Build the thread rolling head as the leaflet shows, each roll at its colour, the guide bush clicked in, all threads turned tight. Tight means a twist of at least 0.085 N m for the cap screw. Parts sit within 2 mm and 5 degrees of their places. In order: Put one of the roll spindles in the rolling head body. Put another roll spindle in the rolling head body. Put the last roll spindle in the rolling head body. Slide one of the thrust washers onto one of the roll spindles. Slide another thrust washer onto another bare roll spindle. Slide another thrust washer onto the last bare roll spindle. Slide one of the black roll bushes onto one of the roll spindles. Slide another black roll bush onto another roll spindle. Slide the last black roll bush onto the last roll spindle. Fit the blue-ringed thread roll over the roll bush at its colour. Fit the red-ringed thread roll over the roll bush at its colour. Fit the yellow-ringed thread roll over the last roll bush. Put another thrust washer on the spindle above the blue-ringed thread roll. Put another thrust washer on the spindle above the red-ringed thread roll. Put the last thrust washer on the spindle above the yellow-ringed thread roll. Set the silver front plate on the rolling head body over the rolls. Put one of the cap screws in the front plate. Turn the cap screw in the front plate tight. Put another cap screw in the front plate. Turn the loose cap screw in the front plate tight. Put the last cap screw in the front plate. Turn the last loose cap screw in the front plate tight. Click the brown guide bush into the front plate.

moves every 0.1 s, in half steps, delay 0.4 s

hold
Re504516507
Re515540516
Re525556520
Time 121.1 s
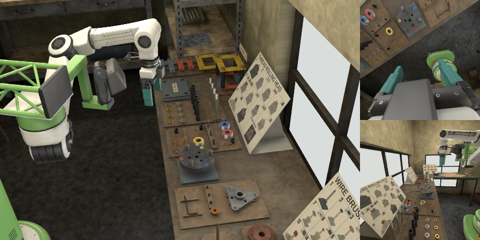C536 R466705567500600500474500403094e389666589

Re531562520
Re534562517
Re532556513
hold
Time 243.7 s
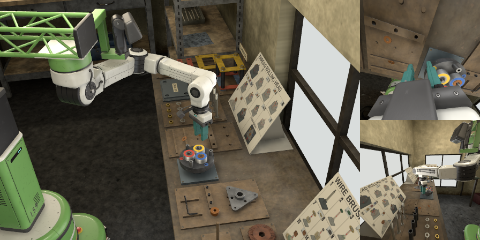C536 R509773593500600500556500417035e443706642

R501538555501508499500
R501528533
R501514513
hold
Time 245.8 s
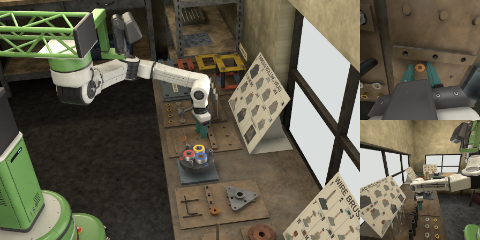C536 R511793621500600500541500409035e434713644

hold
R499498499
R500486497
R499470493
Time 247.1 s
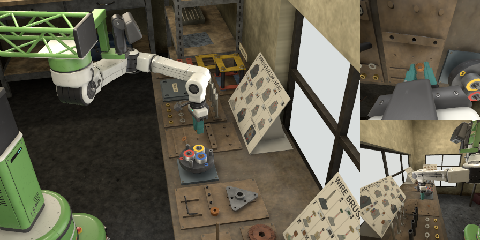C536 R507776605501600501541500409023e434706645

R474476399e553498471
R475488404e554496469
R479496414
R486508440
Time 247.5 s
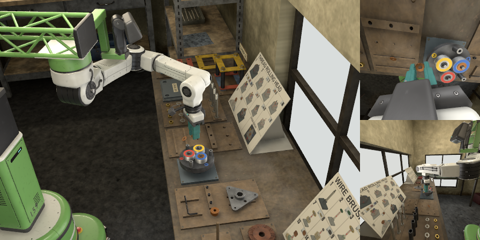C536 R501767585501600500541500409023e441703643

R493516467
R496512487
hold
hold
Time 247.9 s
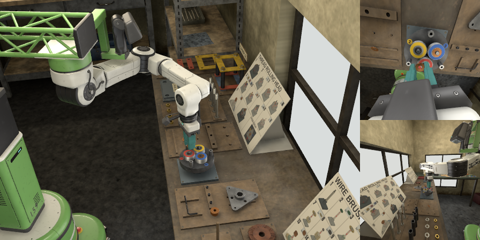C536 R497765566500600500541500409023e452702637

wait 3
R500500500
hold
hold
R500502500
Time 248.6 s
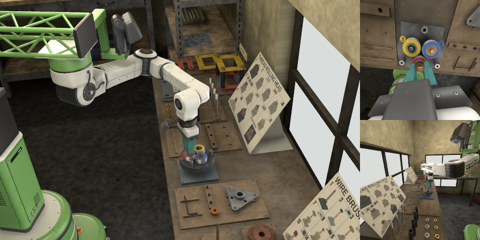C536 R496767563500600500541500409023e454704635

R500504500
R500508500
R500510500
R500510500
R500510500
R499510501
R499508501
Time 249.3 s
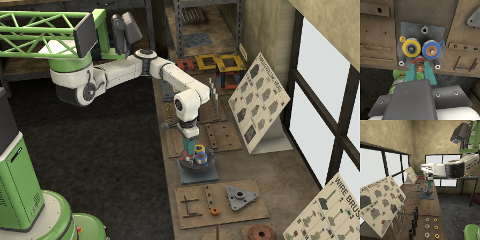C536 R496768563500600500541500409023e454705635

R500504500
hold
hold
R500502500500500500510
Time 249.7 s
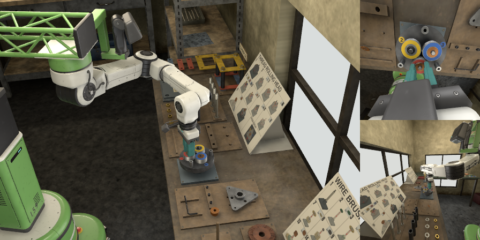C536 R496771564500600500541500409023e454706635

R500502500500500500509
hold
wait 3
R500494500
R500478503501502499500
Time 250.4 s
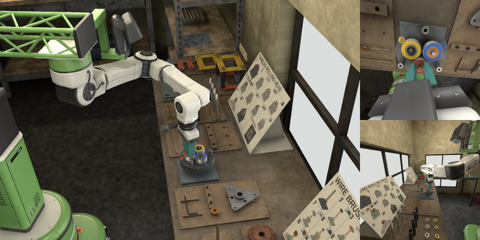C536 R496771564500600500541500409026e454707635

R497468523504506490500
R493468552506510480500
R488482582507514473503e410488554
R485504599509516469500e382498560
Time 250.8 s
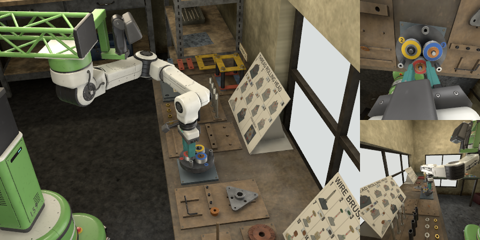C536 R496770564500600500541500409032e454706635

R485526605509516466500e365506554
R485536605510516465500e360508543
R486544600512516466500e360512531
R486550597512516466500e358516519
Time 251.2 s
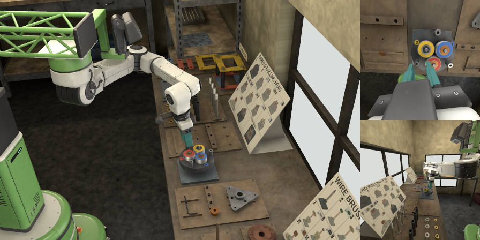C536 R495765576515599504533499406032e444702642

R487554589510516468500
R488556579509516469500
R491552559506512477500
R494542534
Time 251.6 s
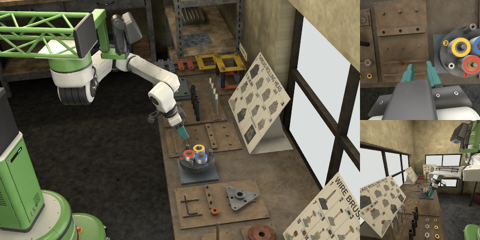C536 R492774597540591508521499402035e416704651

R497528514
hold
hold
hold
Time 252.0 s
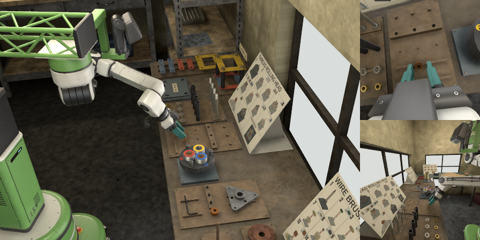C536 R490785612557582507512501401035e391709651

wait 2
R508510500501500499500
R514518500
R514520500
R510512501
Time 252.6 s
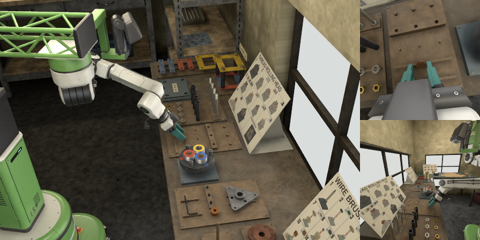C536 R490787613557582507512501401035e390711651

hold
R503502500
hold
R503502500501498501465
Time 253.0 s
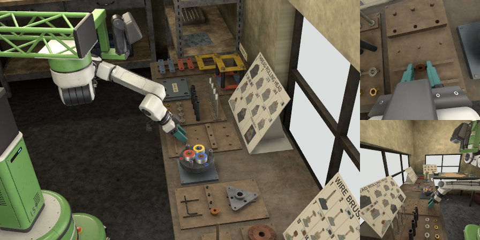C536 R492790613557582508512501401035e392713650

hold
hold
hold
hold
hold
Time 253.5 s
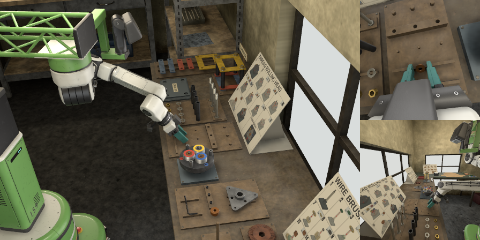C536 R492791613557582508512501401035e392714650

R501502504501500499500
hold
hold
hold
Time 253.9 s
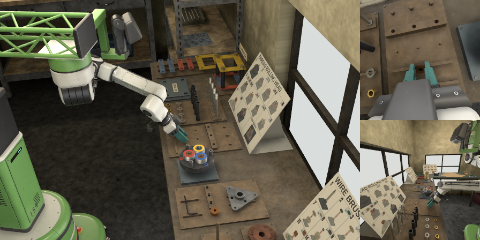C536 R492791613557582508512501401025e393714650

R501490501500498503500
R503474497500498506500
R507452479498500516500e551452515
R512438460497500525500e585436515
R520436441495500532500
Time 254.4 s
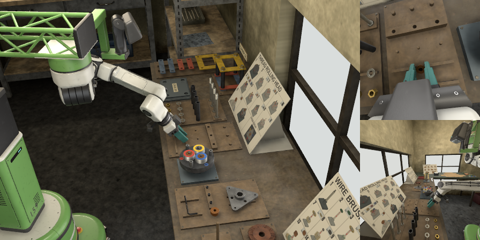C536 R492791613557582508512501401025e392714650

R525442428494500534500
R529452418495500535500
R530458414495500535500e629498468
R532464410495500535500e622532456
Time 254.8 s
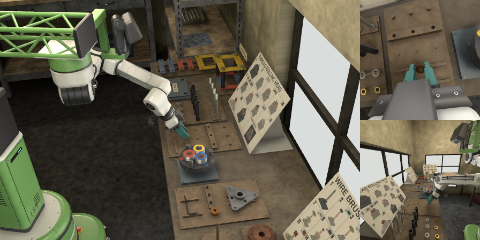C536 R494782609548587507512502401025e402705652

R532470410494500534500e614542447
R530478414494500531500
R527486425496500527500
R520498446498500516500
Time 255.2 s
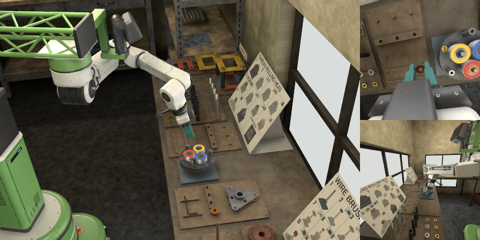C536 R499771593525597504512501401025e428699649

R513506468
hold
R503502497
R500500500
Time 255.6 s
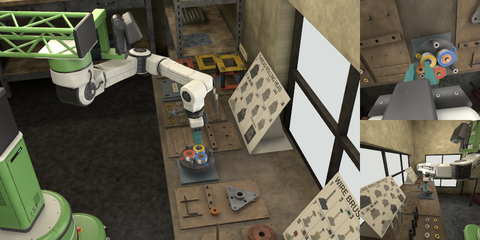C536 R505766575502600501512501401025e450705638

hold
hold
hold
hold
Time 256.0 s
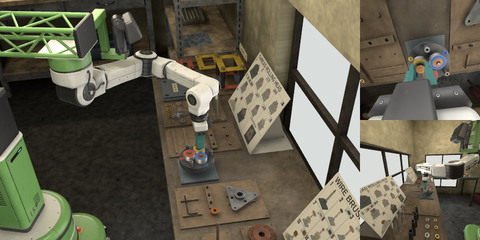C536 R507767571500600501512501401025e455705634

hold
R503500500
R504502501
R503504500
R500506500
R500510500
R500512500499500501500
R500512500
R500510500
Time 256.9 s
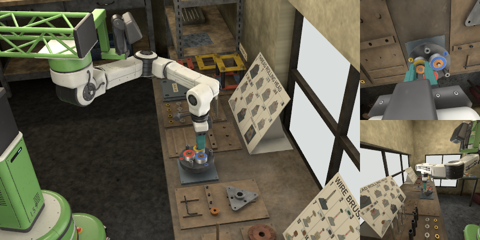C536 R508768571500600501512501401025e455706634

R500508500
hold
hold
R500502500500500500510
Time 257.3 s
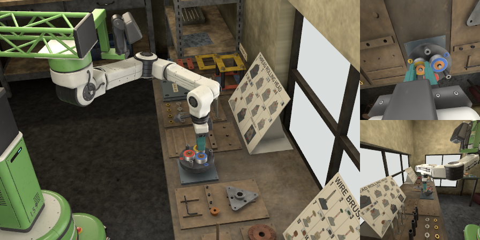C536 R508770571499600500512500401025e455707634

R500502500500500500507
hold
hold
hold
hold
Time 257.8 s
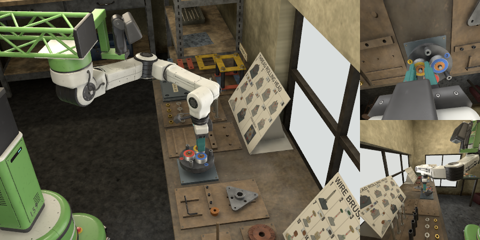C536 R508771571500600500512500401025e454708634

R500500500
R500488497
R504474493
R517468472
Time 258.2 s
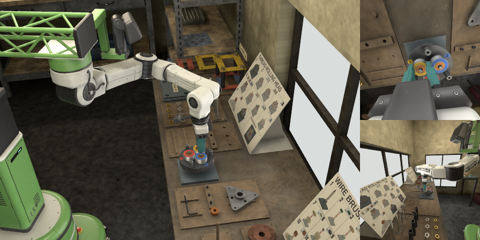C536 R508771571500600500512500401032e454708634

R533472448501500499516e551480464
R547488425e567486445
R556504417e571502430
R557518413e569512421
R556526414e561514420
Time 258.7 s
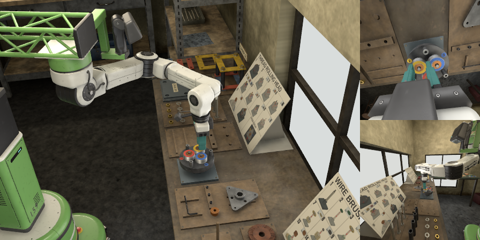C536 R509767569500600500512500401032e457706633

R554532416e556516417
R554534416499500499500e550512417
R554536416
R553538420
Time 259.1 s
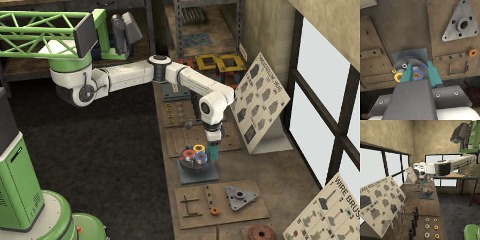C536 R520767553500600501512501401043e471705619

R549538424500500497500
R543536432
R531528452
R520520472
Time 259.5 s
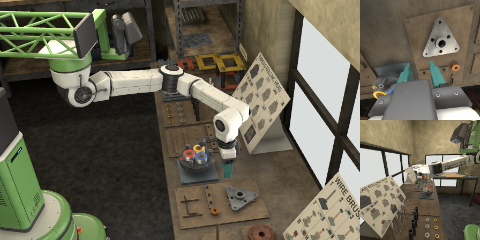C536 R531774535500600500512500401048e482708601

R509510489
hold
hold
hold
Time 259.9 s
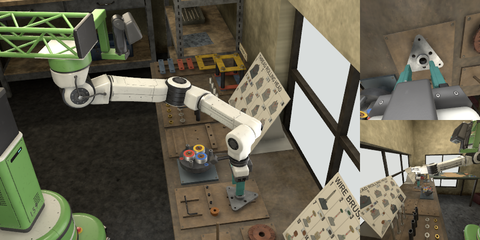C536 R540782521500600501512501401048e488712584

hold
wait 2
R501508501499500501500
R500518503
R499524501
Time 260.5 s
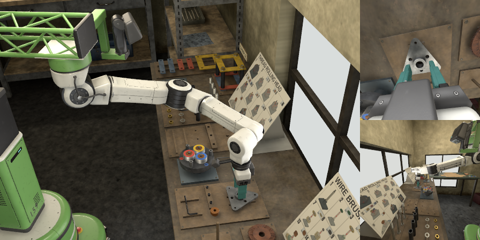C536 R541783520501600500512500401048e488712582

R500524500
R500518500
R500512500
hold
hold
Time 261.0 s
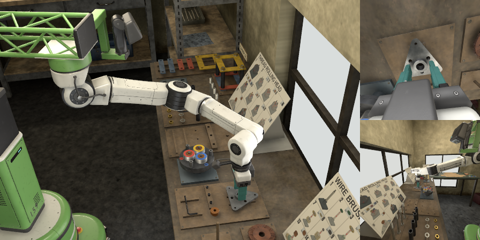C536 R541786520500600500512500401048e487714582

R499498499
R499498499500500500460
R500498500501500501460
R500500500500500500460
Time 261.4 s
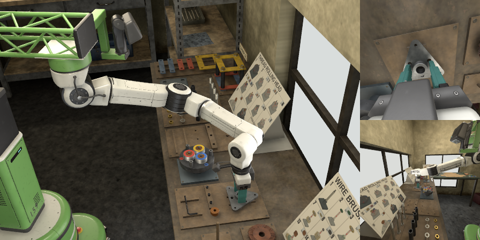C536 R541789520500600500512500401048e487716581

hold
R499500501500500500460
hold
R499490501
R499476501e504482504
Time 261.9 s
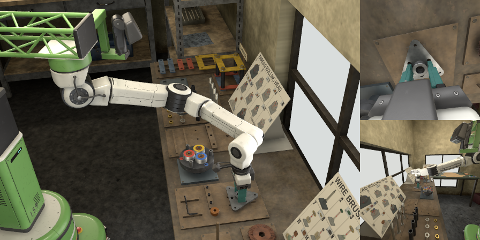C536 R541789520500600500512500401038e487716581

R494452506e504468518
R484428518
R467416538
R454420553
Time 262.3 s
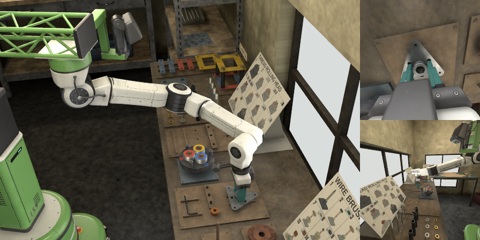C536 R541788520500600500512500401038e487716581

R443436567
R437452573e463482590
R433460577e454482593
R430468580e447486592
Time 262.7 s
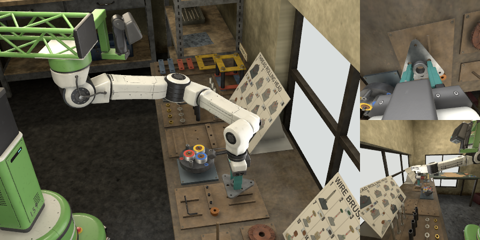C536 R537774525500600500512500401038e487709588

R430476583e441494586
R430484583e436496583
R431490579e431496579
R436496574e432502567
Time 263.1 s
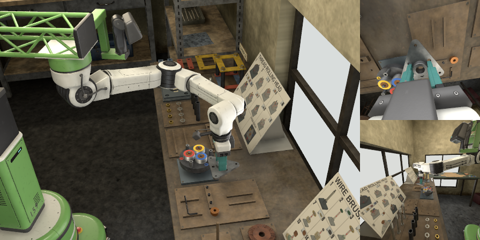C536 R524765541500600500512500401038e479705607

R449502559e442504552
R467508538e460504534
R483508520e479500518
hold
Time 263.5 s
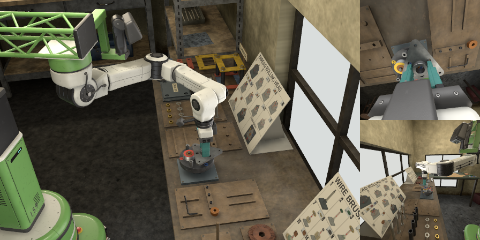C536 R509763557500600500512500401038e466704625

hold
hold
hold
hold
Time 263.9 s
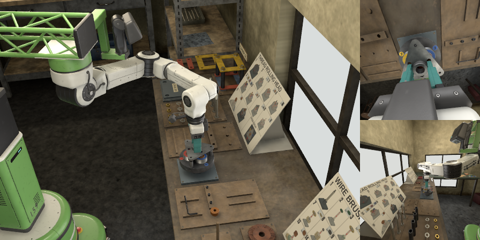C536 R503765564500600500512500401038e457705633

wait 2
R500498500
R500502500
R500504500
R500506500
R500506500
R499506499
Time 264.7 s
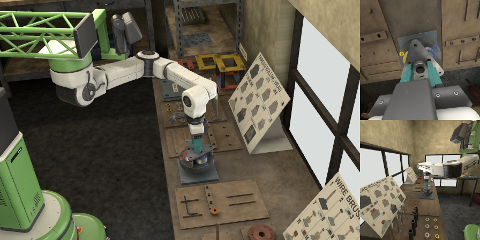C536 R503765565500600500512500401038e457705633

R499504499
hold
R500498500
hold
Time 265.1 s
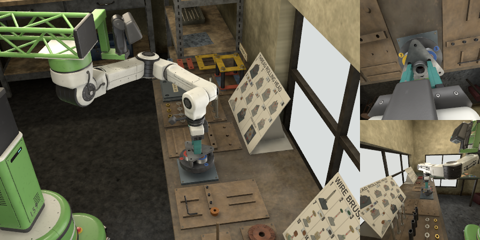C536 R504767565500600500512500401038e457706633

hold
R500502500501500499510
R500502500501500499508
hold
R500502500500500500500
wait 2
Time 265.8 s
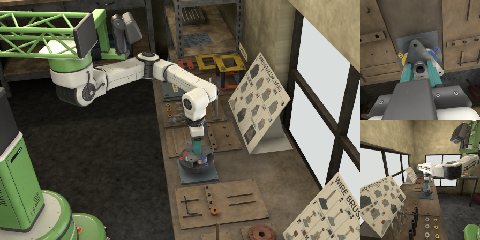C536 R503768564500600500512500401038e457707632

R499492501
R499480501
R501468493500498500500
R506460477500494500500
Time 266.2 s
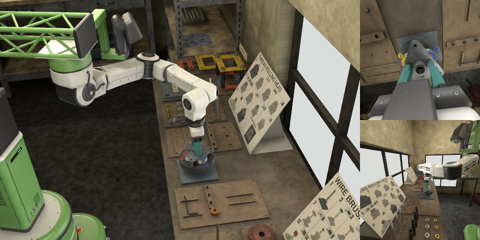C536 R504768564500600500512500401046e457707632

R513466453500488500500
R519486428500484500500e556496451
R522514414500482500474e563508435
R525536414500482500500e557520433
